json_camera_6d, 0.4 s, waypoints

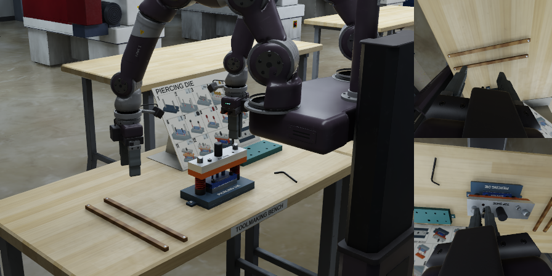R 86 -13 1701, 1 94 34, -49 30 -82, 12. L -201 73 1467, 0 94 33, -41 -31 86, 70. Base. Camera 736, 0 -94 -33
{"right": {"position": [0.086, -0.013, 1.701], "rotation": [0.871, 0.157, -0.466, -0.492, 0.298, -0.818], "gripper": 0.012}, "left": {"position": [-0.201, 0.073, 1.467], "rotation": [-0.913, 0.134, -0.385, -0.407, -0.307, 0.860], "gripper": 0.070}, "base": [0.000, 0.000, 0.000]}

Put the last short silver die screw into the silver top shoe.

{"right": {"position": [0.084, -0.001, 1.704], "rotation": [0.879, 0.155, -0.451, -0.476, 0.294, -0.829], "gripper": 0.000}, "left": {"position": [-0.201, 0.073, 1.468], "rotation": [-0.913, 0.133, -0.385, -0.407, -0.306, 0.860], "gripper": 0.070}, "base": [0.000, 0.000, 0.000]}
